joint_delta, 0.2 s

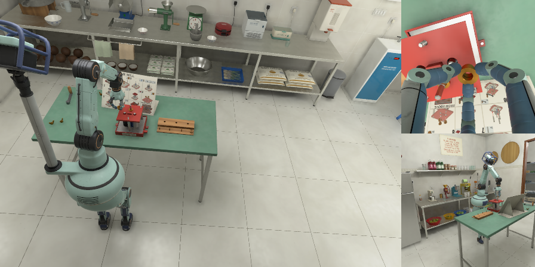R joints 11 10 117 2 46 -55, 386 -74 205, -1 0 -100, 74 68 -1, 23, tips 0 -20 146, 17 10 146, -17 10 146. Torso joints 279. Base. Camera -977 -458 1437, 68 -11 -73, -3 -99 11

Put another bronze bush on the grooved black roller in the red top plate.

R534505500496496474485t500515493i481489489m518489490 B500500500
